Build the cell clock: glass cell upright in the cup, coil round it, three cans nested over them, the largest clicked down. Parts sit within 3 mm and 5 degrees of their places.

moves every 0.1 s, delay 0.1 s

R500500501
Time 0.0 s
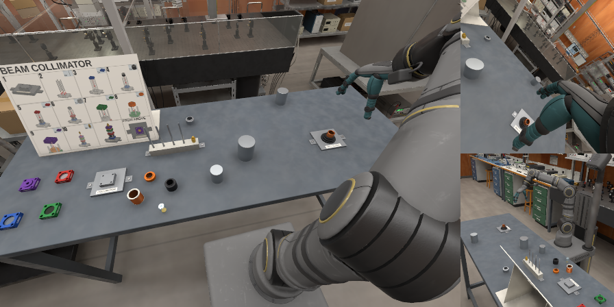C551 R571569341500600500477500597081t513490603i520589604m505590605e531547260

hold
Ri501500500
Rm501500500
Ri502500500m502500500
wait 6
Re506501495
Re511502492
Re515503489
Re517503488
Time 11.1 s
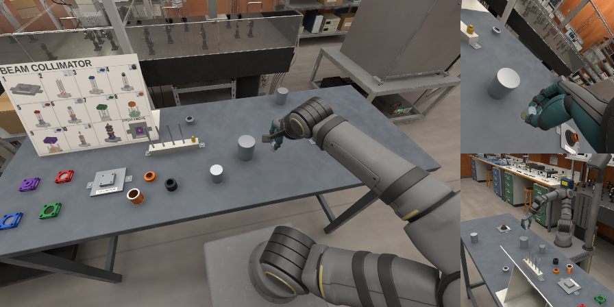C551 R533608344499600500499500600011t513525605i520550606m505548605e567563246

R561500531500525499500e480481516
R563500533501525499500e480481522
R565500533501525499500e480481528
R566501534501523499500e482483534
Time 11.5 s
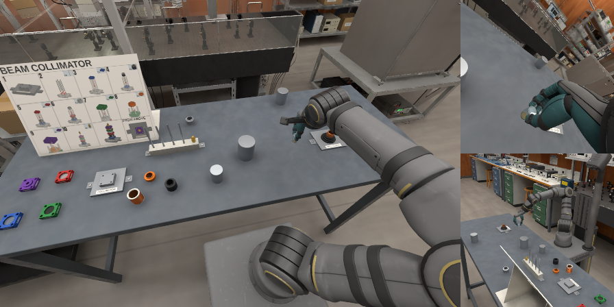C551 R552608353499600499526501596011t513525605i520550606m505548605e561558251

R566501534501522499500e485486539
R565501534501517499500e495494540
R564501532e510504538
R558505529501505499500e521512532
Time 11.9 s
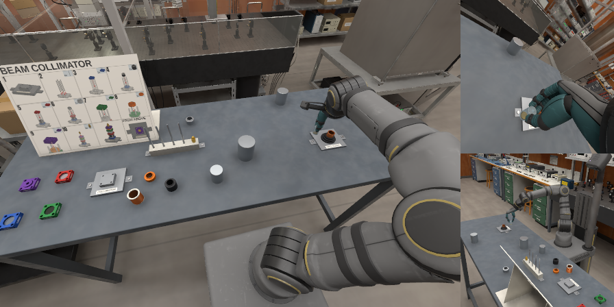C551 R573609364499600499549501587012t513525605i520550606m505548605e557554262

R548511524
R534516518
R519518510
R508515505
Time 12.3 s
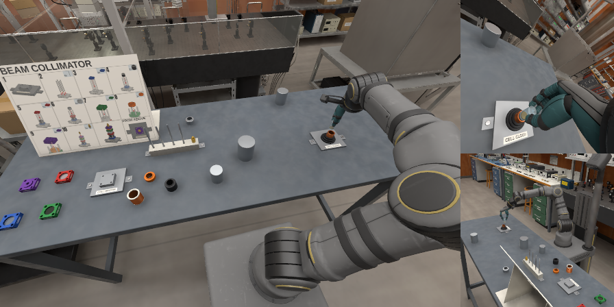C551 R590611371499600500553501585012t513525605i520550606m505548605e564558271

R502510502
hold
Rt502514496i498489496
hold
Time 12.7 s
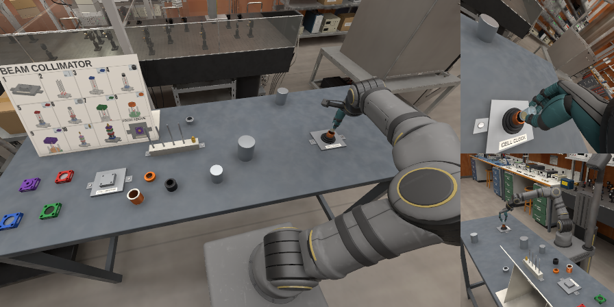C551 R592615373500600500553500585012t513525605i520550606m505548605e565559272

hold
R501502500502500501500
R502504499503500501500
R502508499
R501510500502500501500
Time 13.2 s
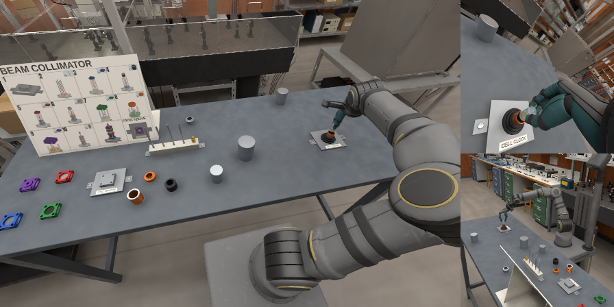C551 R592616372499600502553499585011t513525605i520550606m505548605e565559272

R500512501
R500513501
R500512501
R500509501
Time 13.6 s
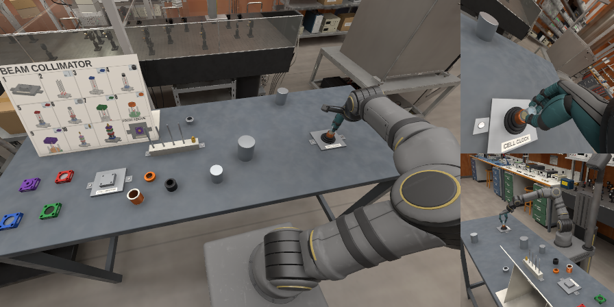C551 R592619372498600503553498585011t513525605i520550606m505548605e566560272

R500505500
hold
R500501500
hold
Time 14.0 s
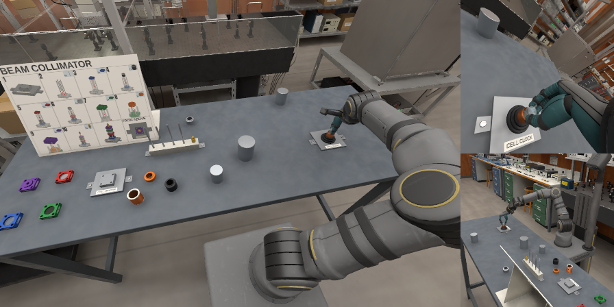C551 R593622372498600503553498585011t512525605i520549606m505548605e566560272

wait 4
R499501501
hold
hold
hold
R500500500t502511497i499492497m500497499
R500499500t501504499i500497499m500499499
R500497500t500499500i500501500m500501500
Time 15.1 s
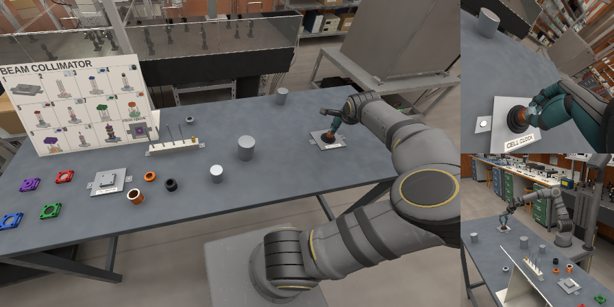C551 R592622372498600503553498585012t513525605i520550606m505548605e566560272

R500495501t500499500i499501500m500501500
R499486501t500498500i499502500m500502500
R497478500t500498500i499502500m500503500
R487473495t500495500i500507500m500508500
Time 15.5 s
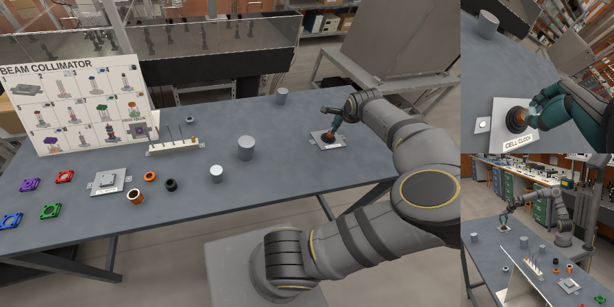C551 R592620372498600503553498585016t512522605i520552606m505550605e566560272

R474475490500499500500t500491500i500512500m500512500
R457481484499495500500t500487499i500515499m500516500
R444487480499490500500t500484499i500517499m500518500e478487474
R436493477499485500500t500487500i500513500m500515500e486493469
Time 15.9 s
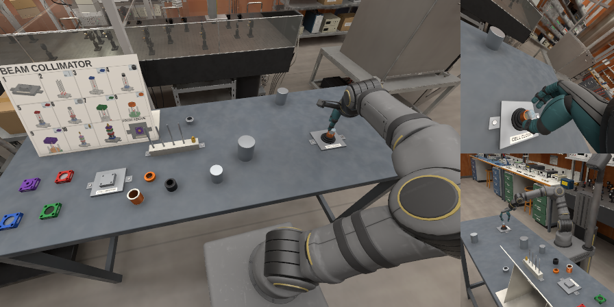C551 R584612369498600504551498586039t512513605i520565606m505564605e561556268

R433497476499482500500t500493500e495500467
R432499475499480500500e504506468
R432500475500478500500e509510471
R433500475500477500500e513512475
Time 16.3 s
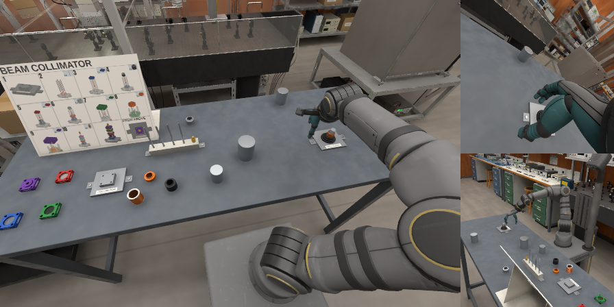C551 R562611361498600503533498594060t512503604i520575606m505576605e558554258

R433499475500476500500e515513481
R434499476499476500500e517513487
R435499476499475500500
R437500477499475500500
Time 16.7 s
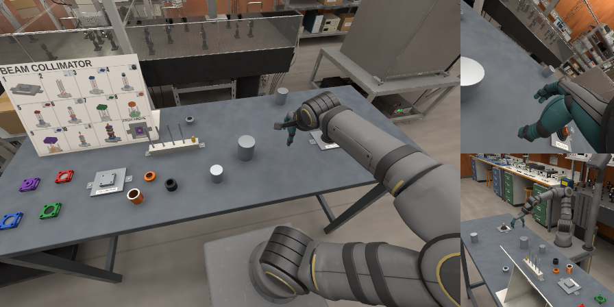C551 R541610354499600502508498600060t512503604i520575606m505576605e561558251

R438500477500475500500
R439500478500475500500e514508508
R439500478499475500500e513506513
R439500478499475500500e511504518
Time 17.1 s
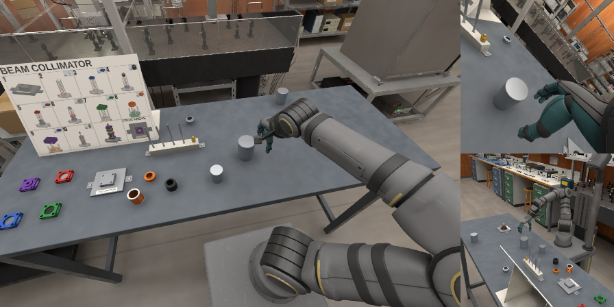C551 R521611346499600502480498598060t512503604i520575606m505576605e565561251

R439500478499475500500e507501521
R439499478500475501500e503498524
R438499477499475501500e499496527
R438500477499476500500e494493529
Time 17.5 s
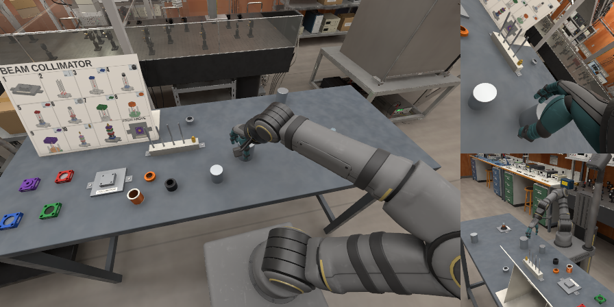C551 R501610339499600501455499589060t512503604i520575606m505576605e568561257

R437500477499476500500e489491531
R436500477500476500500e484488532
R435499477500475501500
R434500476500476500500
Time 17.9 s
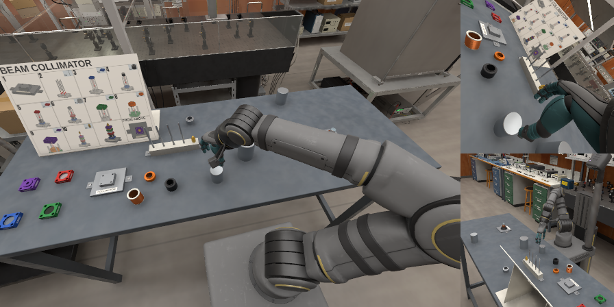C551 R481610332500600501433500574060t512503604i520575606m505576605e565558266

R433500476499476501500
R432500475500478500500
R432500475500479501500e455486524
R432500475500480501500
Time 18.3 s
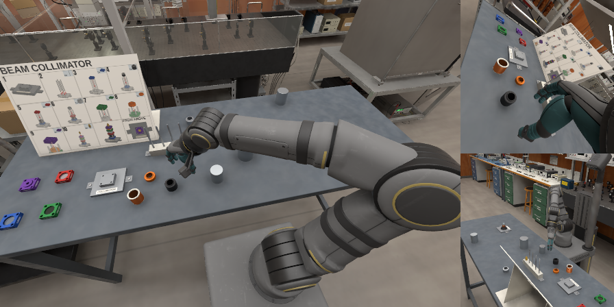C551 R460611324501600500416501554060t512503604i520575606m505576605e554553276

R433501475500483501500
R433504476500488501500
R436509477
R446515481
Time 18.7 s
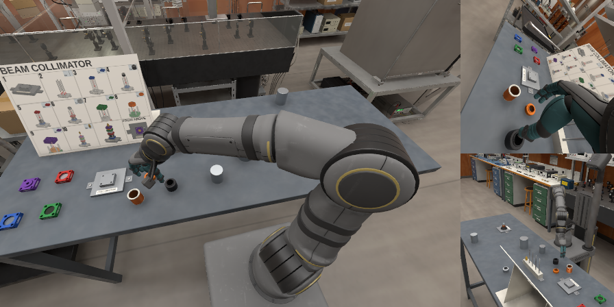C551 R438612315501600500408501538060t512503604i520575606m505576605e537549279

R459520486e437500450
R476521493
R488520499
R497514502
